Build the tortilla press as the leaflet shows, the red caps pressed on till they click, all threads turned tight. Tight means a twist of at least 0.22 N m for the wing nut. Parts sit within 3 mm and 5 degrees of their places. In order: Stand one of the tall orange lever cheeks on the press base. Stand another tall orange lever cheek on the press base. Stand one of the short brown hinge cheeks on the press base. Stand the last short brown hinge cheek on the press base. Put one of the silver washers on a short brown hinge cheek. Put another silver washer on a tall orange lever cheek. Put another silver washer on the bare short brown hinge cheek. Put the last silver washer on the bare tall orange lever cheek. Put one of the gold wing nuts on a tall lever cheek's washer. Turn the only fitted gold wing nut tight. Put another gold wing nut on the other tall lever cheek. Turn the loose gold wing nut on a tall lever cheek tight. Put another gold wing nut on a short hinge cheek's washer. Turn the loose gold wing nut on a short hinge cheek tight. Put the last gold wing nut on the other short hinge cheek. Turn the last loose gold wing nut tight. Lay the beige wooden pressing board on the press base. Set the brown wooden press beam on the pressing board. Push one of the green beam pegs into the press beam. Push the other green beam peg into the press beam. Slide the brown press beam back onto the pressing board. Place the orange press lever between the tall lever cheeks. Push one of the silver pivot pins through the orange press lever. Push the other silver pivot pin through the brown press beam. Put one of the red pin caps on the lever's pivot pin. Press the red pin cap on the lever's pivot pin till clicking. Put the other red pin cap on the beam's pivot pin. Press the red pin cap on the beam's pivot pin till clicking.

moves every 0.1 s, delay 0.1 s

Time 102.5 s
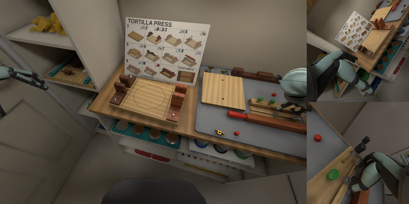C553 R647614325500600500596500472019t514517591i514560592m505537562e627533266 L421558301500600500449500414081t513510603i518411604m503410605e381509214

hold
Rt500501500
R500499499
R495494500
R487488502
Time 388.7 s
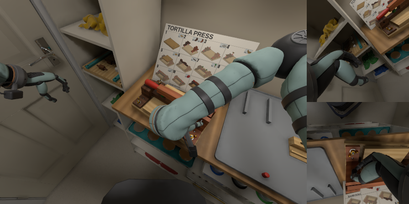C552 R541598305591532527461586531004t513528604i513552605m505538553e573533308 L417582327500600500464500407038t513486604i520436605m505435605e371524243

R504499504
R504499503
hold
hold
Rt501505499i501495499 L513496496500504500500
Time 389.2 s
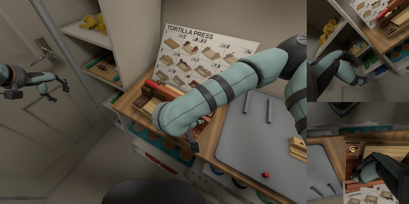C552 R543598307591532527461586531004t513528604i513552605m505538553e576534308 L417582327500600500464500407038t513486604i520436605m505435605e371524243

Rt500502500i500498500 L527494494500509500500
Rt500499500i500501500 L540491491500514500500
Rt500499500i500501500 L548489489500518500500
Rt500498500i500502500 L551489489501519500500
R500498499t500497500i500502500 L550490490501518500500
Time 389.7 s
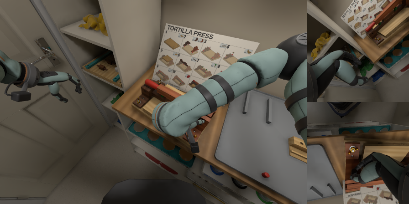C552 R543598307591532527461586531006t513527605i513554605m505538553e576534308 L433579324500600500446500416038t513486604i520436605m505435605e370530250

R490494496500501500500t500493500i500506500m500500501 L540491491500514500500
R482487495499503502500i500504500m500499505 L528493493500510500500
R493475503495511509500i499503500m500500505e515489495 L514496495
R511466515490520516500m500500505e549495487
R525471522489524521500m500500505e563502480
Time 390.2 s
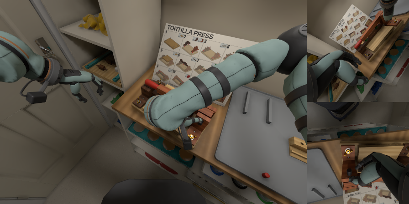C552 R538592306591538518458585532015t513520605i513559605m505537557e575530307 L451575319500600500428500430038t513486604i520436605m505435605e373538264

R532480525490526522500i500501500m500500502e561508476 L503498499500501500500
R533487525491526523500m500500502
R532492524492526523500m500500502
R532495524494526523500 L499498499
R532496523496526523500
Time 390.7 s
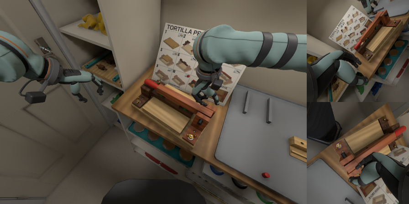C552 R552583318563571468442570541016t513519605i513560605m505537561e605534293 L451575319500600500428500431038t513486604i520436605m505435605e372538264

R533497523498526523500
R533498523500526523500
R534499522501526524500
R534499521503526524500
R533499521505525523500
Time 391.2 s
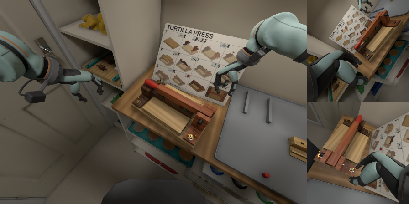C552 R569583331502585448443544569016t513519605i513560605m505537562e622540277 L451575319500600500428500431038t513486604i520436605m505435605e372538264

R533500521506525523500
R533500520507526523500
R532500520508525521500
R527500516508521517500
R520500511506516513500
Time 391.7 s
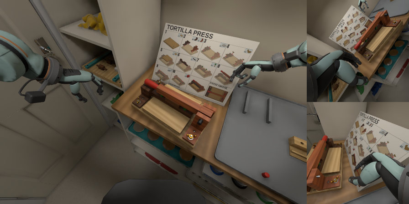C552 R586583344444578472471514595016t513519605i513560605m505537562e630545263 L451575319500600500428500431038t513486604i520436605m505435605e372538264

R509500505503508507500
R501499501
R498498499501501500500
hold
hold
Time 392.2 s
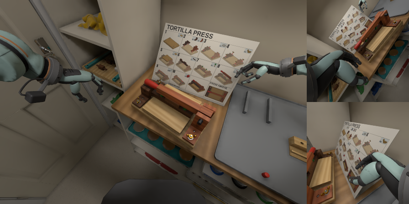C552 R591583348432572486485505599016t513519605i513560605m505537562e632547259 L451575320500600500428500431038t513486604i520436605m505435605e372538264

R500499499
hold
L499499499
hold
L499499499
hold
L499499499
hold
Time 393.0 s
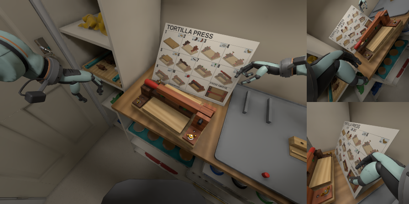C552 R591583348432572486485505599016t513519605i513560605m505537562e632547259 L451575320500600500428500431038t513486604i520436605m505435605e372538264

B499499497
B498496487
R500498498 B496491473
B493487460
B490483448
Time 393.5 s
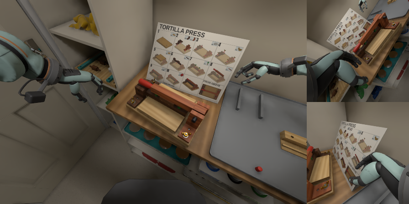C552 R591583348432572486485505599016t513519605i513560605m505537562e632547260 L451575319500600500428500431038t513486604i520436605m505435605e372538261

B488480439
B487479433
B487478430
B487477430
B487478432
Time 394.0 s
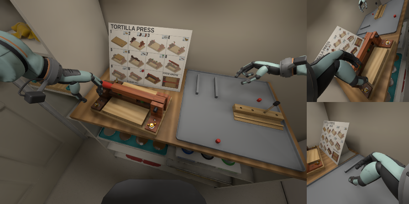C552 R591583348432572486485505599016t513519605i513560605m505537562e629547263 L451575319500600500428500431038t513486604i520436605m505435605e369538261

B488480437
B490483445
B492486456
B495490469
B497495483
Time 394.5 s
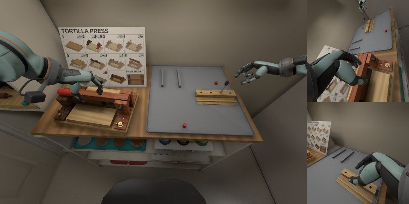C552 R591583348431571486485505599016t513519605i513560605m505537562e630547261 L450575320499600500428500431038t513486604i520436605m505435605e370538263

hold
hold
hold
hold
hold
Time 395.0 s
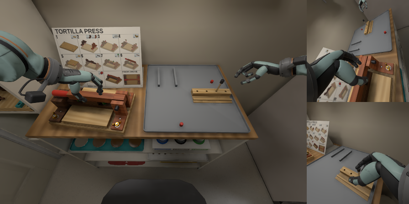C552 R591583348432572486485505599016t513519605i513560605m505537562e632547258 L451575320500600500428500431038t513486604i520436605m505435605e373538264

hold
hold
hold
R499502510
R500507523
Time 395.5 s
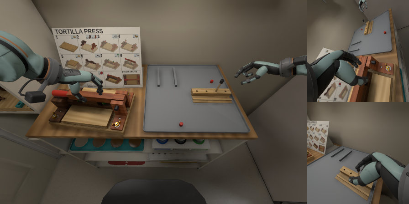C552 R591583349432572486485505599016t513519605i513560605m505537562e632547259 L451575320500600500428500431038t513486604i520436605m505435605e372538264

R500512533500499500500
R499515537e477526540
R496518525e482521528
R494518510501500499500e490515513
R496510501
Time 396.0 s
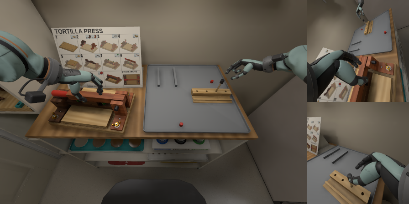C552 R590592364432571485484506599016t513519605i513560605m505537562e623558274 L451575319500600500428500431038t513486604i520436605m505435605e372538263

hold
hold
hold
hold
hold
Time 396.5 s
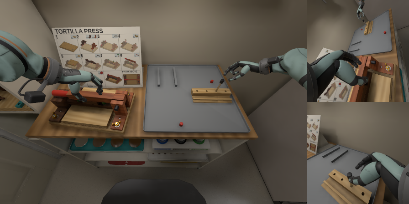C552 R590594364432572485484505599016t513519605i513560605m505537562e623560275 L451575319500600500428500431038t513486604i520436605m505435605e372538264

R499499499
hold
hold
R499498499
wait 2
R495505497
R491511496
R491511496
